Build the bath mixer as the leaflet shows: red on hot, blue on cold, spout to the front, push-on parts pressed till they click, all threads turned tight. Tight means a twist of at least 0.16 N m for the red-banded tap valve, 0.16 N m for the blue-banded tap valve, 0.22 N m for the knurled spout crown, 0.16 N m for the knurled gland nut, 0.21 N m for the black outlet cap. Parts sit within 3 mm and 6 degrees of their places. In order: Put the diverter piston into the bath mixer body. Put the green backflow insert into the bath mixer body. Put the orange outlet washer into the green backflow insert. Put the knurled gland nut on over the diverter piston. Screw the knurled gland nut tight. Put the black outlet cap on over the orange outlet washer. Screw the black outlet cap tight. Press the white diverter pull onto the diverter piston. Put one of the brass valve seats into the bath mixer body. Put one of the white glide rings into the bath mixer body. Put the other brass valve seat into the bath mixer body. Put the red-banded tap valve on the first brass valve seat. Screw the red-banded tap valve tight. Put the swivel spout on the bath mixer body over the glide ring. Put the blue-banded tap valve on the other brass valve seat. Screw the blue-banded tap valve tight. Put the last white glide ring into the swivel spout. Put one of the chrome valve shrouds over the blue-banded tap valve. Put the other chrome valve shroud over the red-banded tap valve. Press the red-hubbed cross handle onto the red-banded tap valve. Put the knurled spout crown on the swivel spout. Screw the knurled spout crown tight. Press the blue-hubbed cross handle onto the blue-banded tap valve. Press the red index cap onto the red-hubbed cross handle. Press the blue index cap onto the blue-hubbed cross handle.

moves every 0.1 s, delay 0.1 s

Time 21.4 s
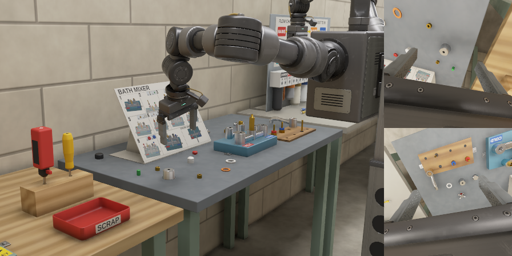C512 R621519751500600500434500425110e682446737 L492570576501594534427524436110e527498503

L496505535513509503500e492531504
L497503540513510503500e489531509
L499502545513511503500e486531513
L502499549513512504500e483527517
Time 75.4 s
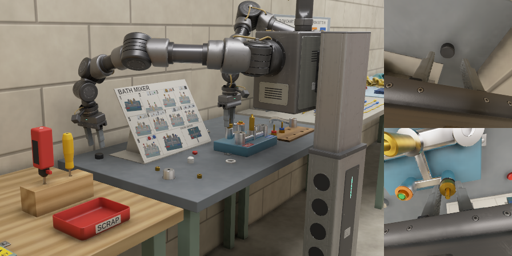C512 R541588694500600500440500420028e563477735 L413599652512598515419500559050e458509614

R500499499500529500500
R500499499500546500500
R500499499500552500500
R500499499500553500500e499506505
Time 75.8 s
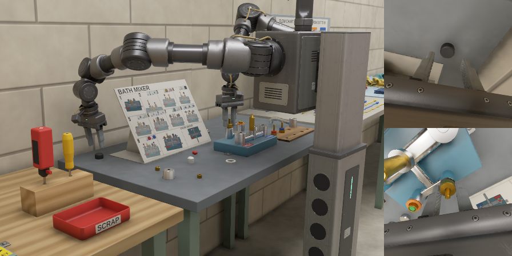C512 R541588694500600500410500456028e562479736 L413599652512598515419500559050e458509614

R500499499500553501500
R500499499500554501500
R499499499500554500500
R499499499500554501500
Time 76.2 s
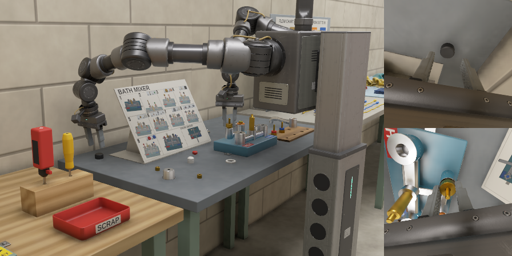C512 R542588694500600501406500533028e562482739 L413599652512598515419500559050e458508614

R499499499500554501500e500507506
R499499499500553501500
R498499499500554501500
R498499499500554501500
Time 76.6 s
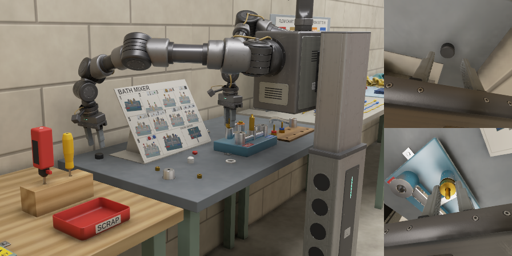C512 R542588694501600500467500594028e562487742 L413599652512598515419500559050e458509614

R498499499500554501500e500506505
R498499500500553501500
R498499500501553501500
R498499500501553501500
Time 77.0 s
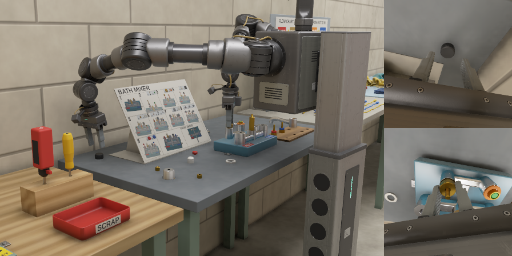C512 R542588694501600500535500594028e562489743 L413599652512598515419500559050e458509614

R498499500500554501500
R498499501500554501500e500506503
R499499501501554501500
R499499501501554501500
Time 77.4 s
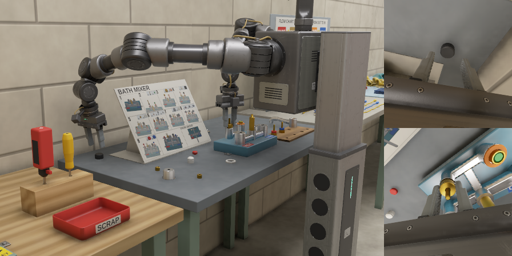C512 R542589693500600500595500531028e562494745 L413599652512598515419500559050e458509613

R499499501500553500500
R499499501500553500500e500496499
R500499501500553501500e500493496
R500499501500553500500
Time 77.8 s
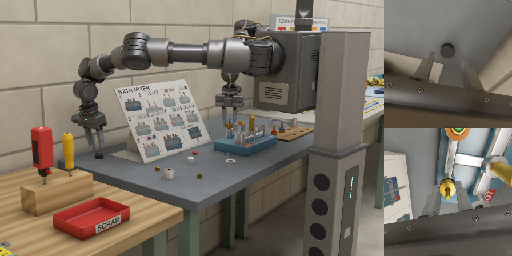C512 R541589693500600500589500454028e561494745 L413599652512598515419500559050e458508614

R500499501500554500500
R500499501500553500500e500503501
R500499501500552500500e500493496
R501499500500545500500
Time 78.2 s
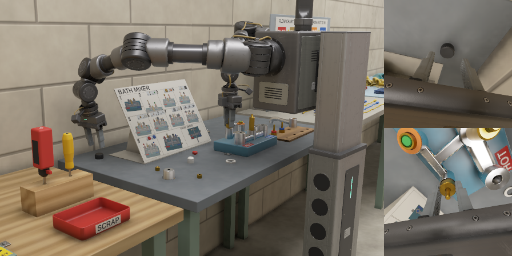C512 R541589694500600500538500408028e561496746 L413599652512598515419500559050e458509614

R501499500500525500500
hold
hold
hold
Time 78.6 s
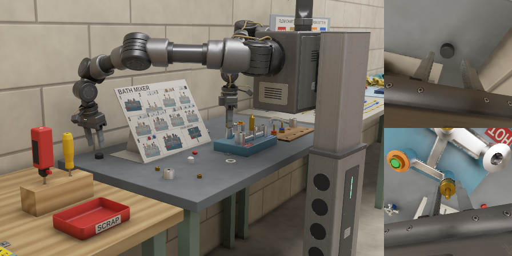C512 R541589694500600500507500400028e562495746 L413599652512598515419500559050e458509614

hold
R501499500500500500510
hold
hold
hold
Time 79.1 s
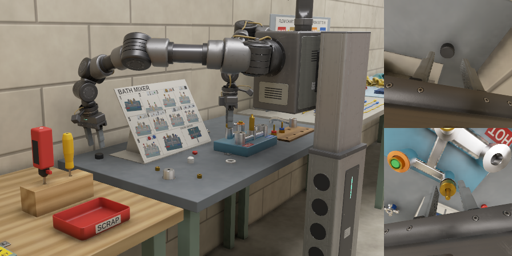C512 R541589694500600500507500400038e562495746 L413599652512598515419500559050e458509614

R500499500500492500500
R500499500500472500500e500492496
R500499500500455500500
R500498500500448500500
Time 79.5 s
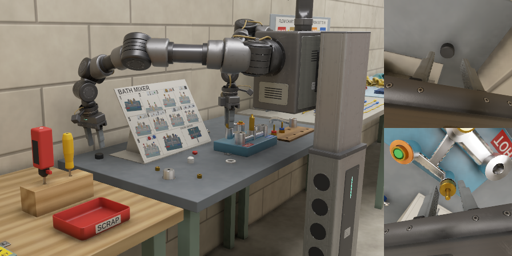C512 R541589694500600500534500406038e562494745 L413599652512598515419500559050e458508614

R500498500500447500500
R500499500500448500500e500491495
R500499501500448500500
R500499500500448500500
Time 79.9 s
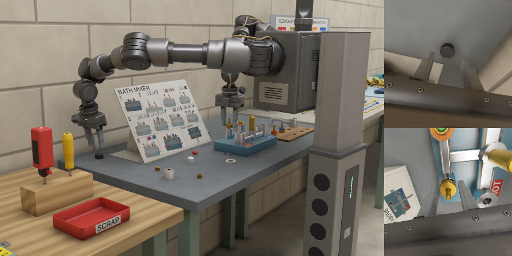C512 R541589694500600500591500458038e562490743 L413599652512598515419500559050e458508614

R501499500500448500500
R501498500500448500500e501489494
R500498500500448500500
R500499500500447500500
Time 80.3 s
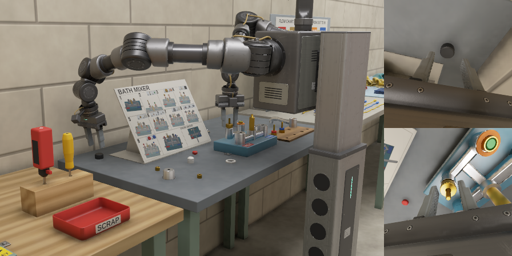C512 R542589694500600500594500534038e562486742 L413599652512598515419500559050e458509614

R500499500500448500500
R500499501500448500500e501490495
R500499500500448500500
R500499500500448500500
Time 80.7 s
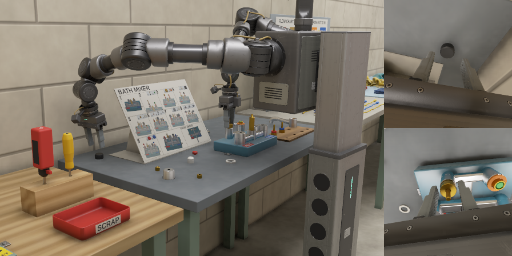C512 R541589694500600500542500591038e562483739 L413599652512598515419500559050e458508614

R500499500500448500500
R500498500500448500500e501490494
R501498500500448500500
R501499500500448500500e501497499
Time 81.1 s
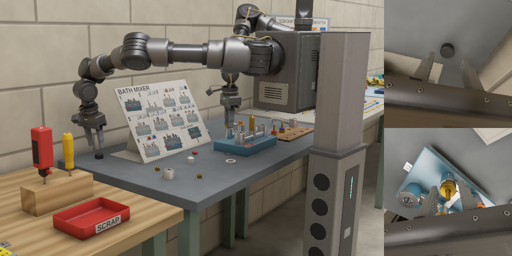C512 R541589694500600500466500594038e562479737 L413599652512598515419501559050e458508614

R500499500500447500500e500503503
R500499500500447499500
R500499500500448499500
R500499500500448500500e501500503
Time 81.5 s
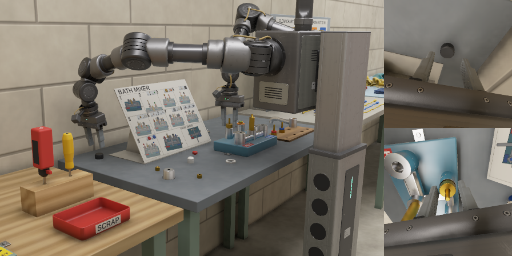C512 R541589694500600500409500542038e562479736 L413599652512598515419501559050e458508614

R500499500500448500500
R501499500500448500500
R500498500500448500500e500501501
R500499500500448500500e500505505
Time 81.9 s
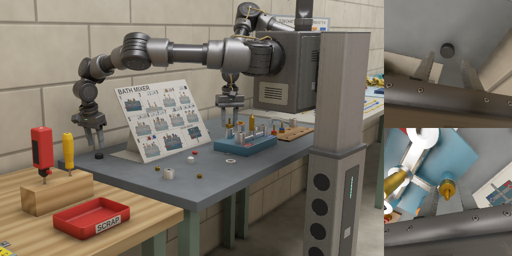C512 R541589694500600500410500457038e562478736 L413599652512598515419500559050e458508614

R500499501500456499500
R501499501500476499500
R501499500500492500500
hold
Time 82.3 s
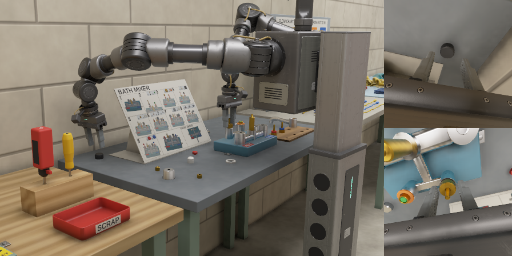C512 R541589694500600500435500424038e562479736 L413599652512598515419500559050e458509614

R500499500500500500481
hold
hold
hold
hold
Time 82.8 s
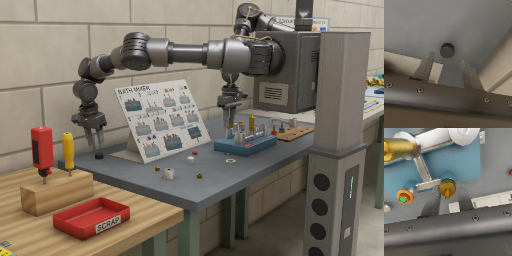C512 R541589694500600500435500424028e562479736 L413599652512598515419500559050e458509613

hold
R500499499500509500500
R500499499500529500500
R500499499500545500500
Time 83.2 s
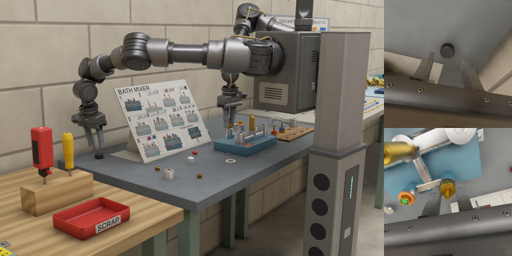C512 R541589694500600500422500438028e562480737 L413599652512598515419500559050e458509614

R500499499500551501500
R500499499500552501500
R500499499500553500500
R500499499500552501500e499507504
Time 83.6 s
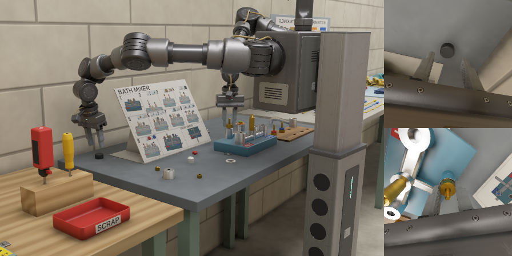C512 R542589694501600501400500510028e562484740 L413599652512598515419500559050e458509614

R499499499500553501500
R499499499500552501500
R499499499500553501500
R499499499500552501500
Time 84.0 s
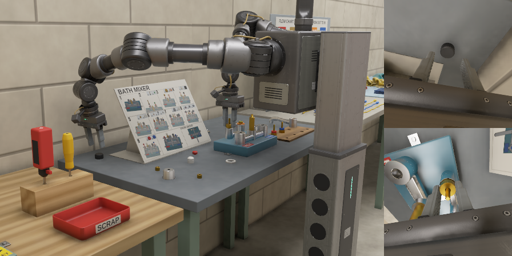C512 R542589694501600500429500571028e562486741 L413599652512598515419500559050e458508614

R499499499500552501500e500506504
R499499499500553501500
R499499500500553501500
R498499500500553501500
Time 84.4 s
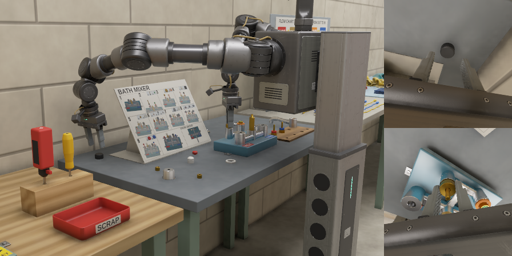C512 R542589694501600500500500600028e562490743 L413599652512598515419500559050e458509614

R498499500501552501500
R499499500501553501500e499505502
R499499500500553501500
R499499500500552500500
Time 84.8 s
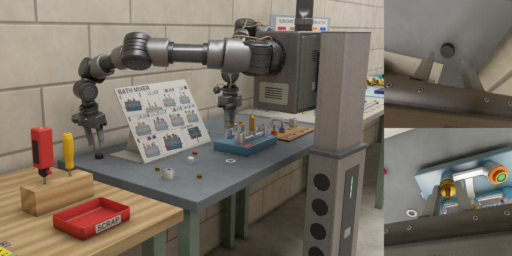C512 R542589694500600500577500564028e561494745 L413599652512598515419500559050e458508614

R499499501500552500500
R499499501500552501500e501495499
R499499501501552500500
R499499501501551500500e500498500
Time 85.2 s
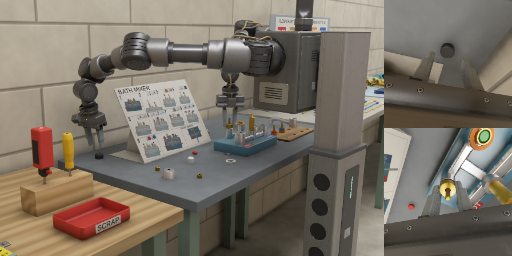C512 R542589693500600500600500491028e561495745 L413599652512598515419500559050e458509614

R500499501500552500500
R500499501500552500500e500499500
R500499501500552500500e500494497
R500499501500552500500
